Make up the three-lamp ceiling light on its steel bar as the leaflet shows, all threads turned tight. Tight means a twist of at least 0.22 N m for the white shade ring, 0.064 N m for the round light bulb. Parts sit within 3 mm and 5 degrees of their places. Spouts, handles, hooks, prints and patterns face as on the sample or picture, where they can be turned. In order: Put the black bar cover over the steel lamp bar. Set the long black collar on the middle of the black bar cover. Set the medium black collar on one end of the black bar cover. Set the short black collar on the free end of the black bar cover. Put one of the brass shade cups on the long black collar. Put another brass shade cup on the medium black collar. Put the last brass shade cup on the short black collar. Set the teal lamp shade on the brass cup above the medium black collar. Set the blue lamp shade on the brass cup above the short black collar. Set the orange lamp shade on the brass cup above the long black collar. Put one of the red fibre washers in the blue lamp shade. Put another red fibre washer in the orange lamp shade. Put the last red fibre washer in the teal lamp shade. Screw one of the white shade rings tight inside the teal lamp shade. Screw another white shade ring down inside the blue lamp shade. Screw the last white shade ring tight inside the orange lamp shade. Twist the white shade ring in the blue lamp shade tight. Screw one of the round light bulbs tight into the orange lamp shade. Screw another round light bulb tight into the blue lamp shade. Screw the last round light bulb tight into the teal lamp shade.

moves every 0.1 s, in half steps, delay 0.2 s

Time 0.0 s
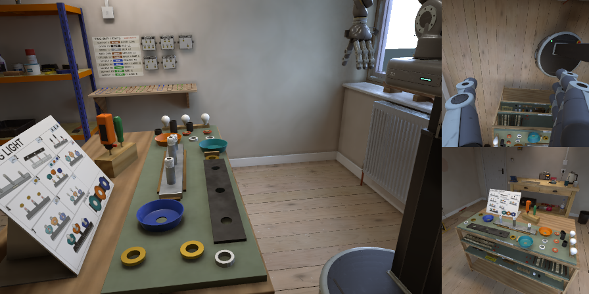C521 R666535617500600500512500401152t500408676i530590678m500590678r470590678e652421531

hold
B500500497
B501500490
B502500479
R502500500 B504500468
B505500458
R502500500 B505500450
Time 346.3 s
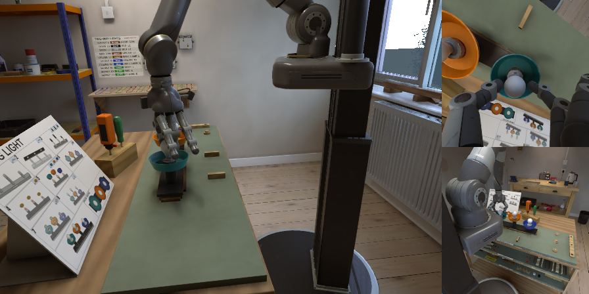C521 R460575459500600500561500421050t500462676i530624658m500536678r470624657e504428501

R500500500500394498500
R500500500500404498500
R500500502500422500500
R500500502500456500500
hold
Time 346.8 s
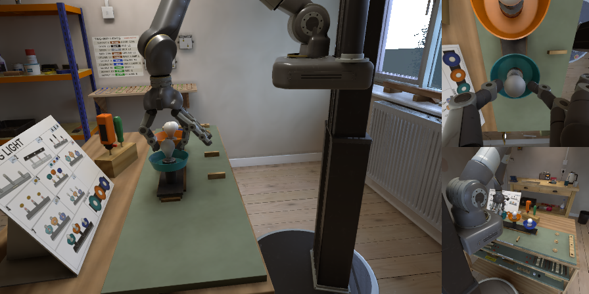C521 R460575460500600500600500508050t500462676i530623658m500536678r470624657e500432511

hold
hold
Rt500505500m500495500
R500500500500504500500
R500500500500512500500t500505500m500495500
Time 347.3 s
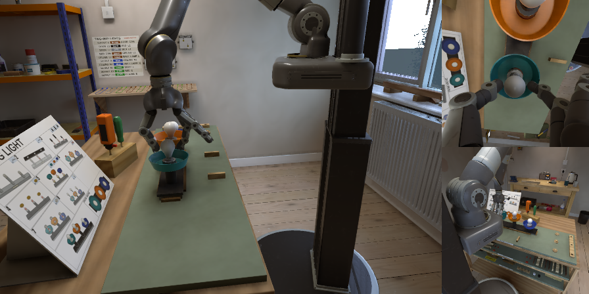C521 R460575460500600500598500520050t500463676i530623658m500535678r470624657e499432513

R502500500500522500500t500501500m500499500
R502500500500556500500t500503499i500500499m500495498r500499502
R502500500500588500500t500507498i500497503m500489497r500495505e513484468
R500500500500604500500t500510497i500493506m500486496r500493506
R500500500500610500500i500492506r500492506
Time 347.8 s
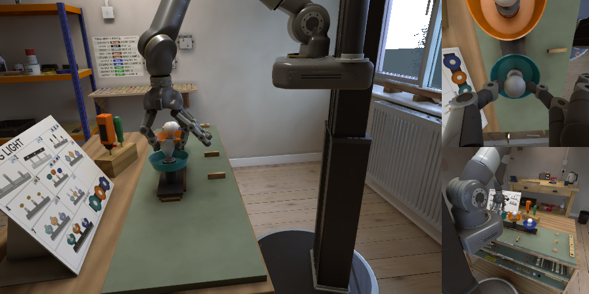C521 R460575460500600500599500487041t500466676i530621660m500530678r470624657e500431511

R500498500500612500500t500510498i500491507m500487497r500492506
R500498500500612500500i500493505r500492506
R500500500500614500500i500494504r500492505
R500500500500616500500m500486496r500492505
R500500500502616500500i500496502r500492505
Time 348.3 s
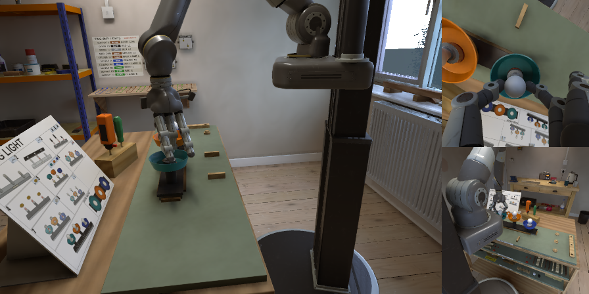C521 R459575460500600500536500407039t500467676i530611668m500529678r470612667e504428501

R500500500502616500500i500496502r500492505
R500498500500614500500i500495503r500492504
R498498502500614500500i500494503
R498500502500614500500
R500500502500614502500r500496501
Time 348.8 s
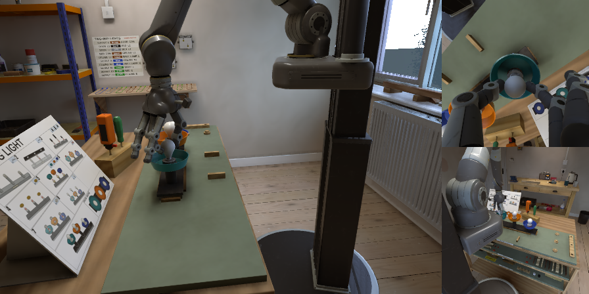C521 R459575459501600500432500427039t500467676i530603673m500529678r470599674e508426490

R500500502502616502500i500497501
R500500502500616500500i500496501r500498501
R500500502500608500500
R501498504500596500500
R500498502500562500500
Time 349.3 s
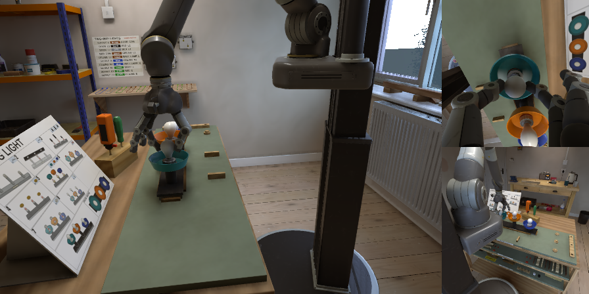C521 R459575459500600500404500530039t500467676i530596675m500529678r470595676e514426478

R500500502500524500500
hold
hold
Rt500506499m500491498
R500498502500496500500t500501500m500498500
R500498502500492500500t500499500m500501500
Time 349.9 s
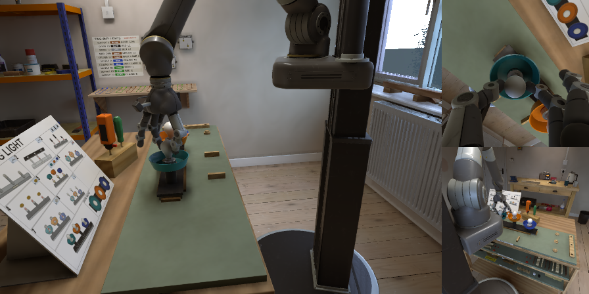C521 R459575460500600500423500563039t500467676i530595676m500529678r470595676e516426473

R502500502500486500500t500498500m500502500
R502500502500466500500t500497500m500503500
R500500500500440500500t500497500m500503500
R500500500500416500500t500498500i500502499m500503500r500502499
R500500498500398500500i500514493r500515492
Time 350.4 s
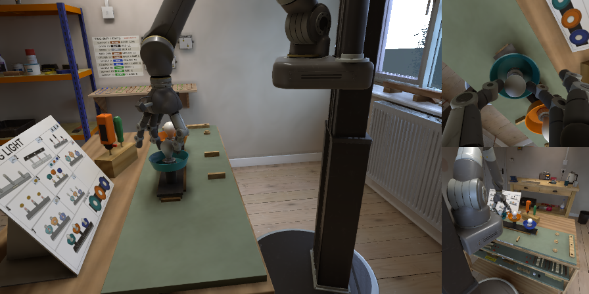C521 R459575460500600500414500551044t500464676i530595676m500532678r470595676e515426475

R500498498500392500500i500517491m500502500r500520489
R500498500500390500500i500520488r500520488
R500500500500390500500i500516489r500515489e485502533
R502500500500390500500i500511491r500510492
R502500500500392498500i500506495
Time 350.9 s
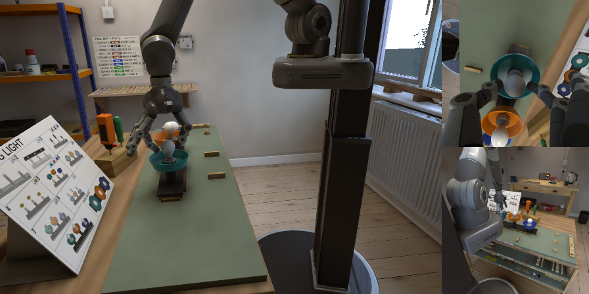C521 R459575460500600500409500459049t500463676i530612667m500535678r470614666e511425485

R500500500500392498500i500503497r500505496
R500500500500392500500i500505496
R502500500500390500500i500503497
R502500500500390500500r500502498
R500500502500392500500
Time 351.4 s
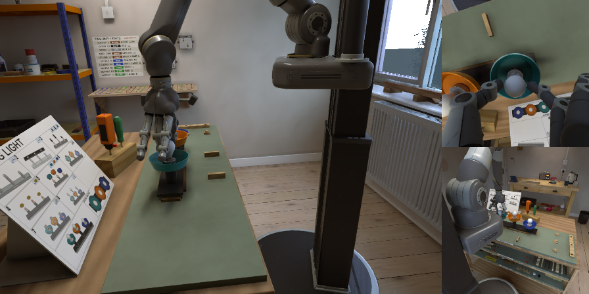C521 R459575459500600500491500400049t500463676i530623659m500535678r470623658e506426495

R500500502500390500500
R500500500500390500500
R500500502500392500500
R500500502500394500500r500503497
R500500500500404500500
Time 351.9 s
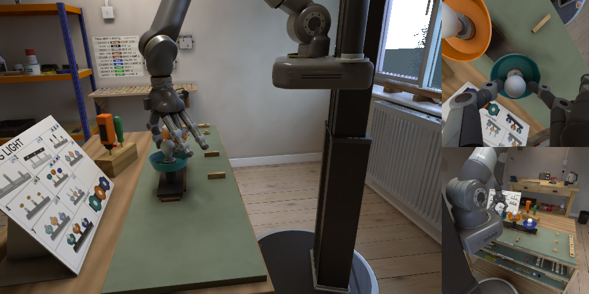C521 R460575460500600500583500445049t500463676i530625657m500535678r470623659e502429505

R500500500500422498500
R500500500500458498500
R500500500500488500500
hold
hold
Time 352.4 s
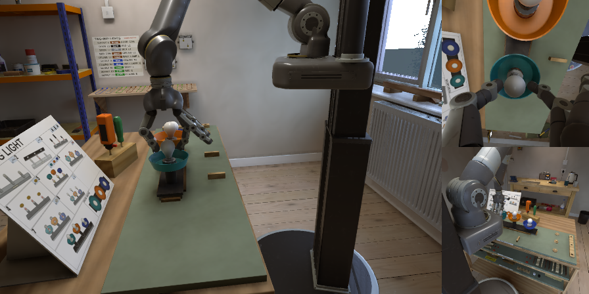C521 R460575460500600500598500520049t500463676i530625657m500535678r470622659e499433513

Rt500505500m500496500r500502498
R500500500500504500500m500495500
R500500500500510500500t500506500m500495500
R502500500500522500500t500500499m500495500
R502500502500556500500t500504499i500499501m500496499
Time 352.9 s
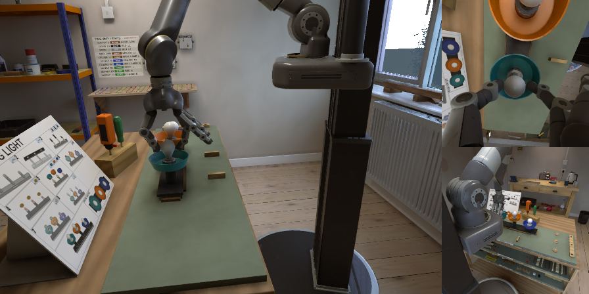C521 R460575460500600500598500518043t500465676i530625657m500532678r470622660e499432512

R502500500500590500500t500508498i500493506m500491497r500499500
R500500498500604500500t500512497m500487496r500495504
R500500498500608500500t500511497i500492506r500493506
R500498500500610500500t500511497i500492506m500487496r500494504e518484459
R500498500500610500500i500492506r500495503
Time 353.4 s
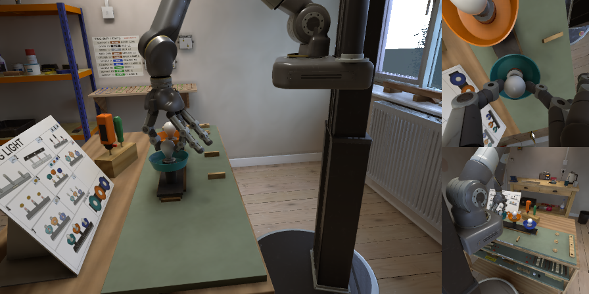C521 R460576460500600500591500458039t500467676i530620661m500529677r470617664e501430507

R500498500500612500500i500492505r500496503
R500498500500614500500i500492505r500492505
R500498500500614500500i500492505r500494504
R500498500502614500500i500492505r500498501
R498498500502614500500i500492505r500498501
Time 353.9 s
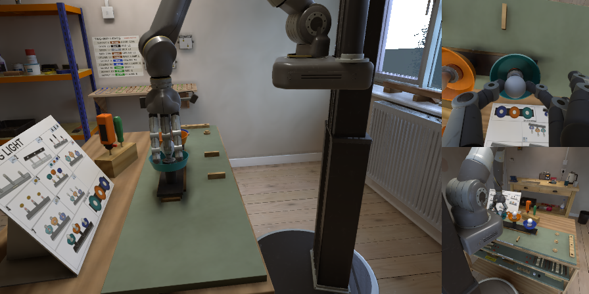C521 R460576459500600500505500400038t500467676i530608669m500529677r470608670e505427497

R498498502500614502500
R500498502500614502500
R500498502500616500500i500499500r500497501
R500498502500616500500
R500498502500614500500i500499500r500497501
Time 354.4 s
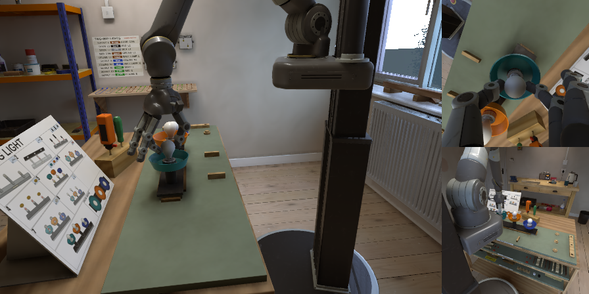C521 R459576459500600500413500451038t500468676i530598675m500529677r470603673e510426485

R501498504500608500500i500498501r500496502
R501498504500598500500i500497501m500486496r500495502
R500498502500568500500
R500498502500528500500
hold
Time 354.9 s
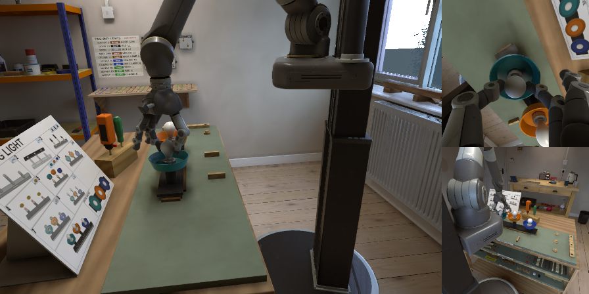C521 R459576460500600500415500553038t500467676i530596676m500529677r470598675e515426474

hold
Rt500507499m500490498
R503498504500496500500t500502500m500497500
R502498502500492500500t500499500m500501500
R500498502500486500500t500498500m500502500
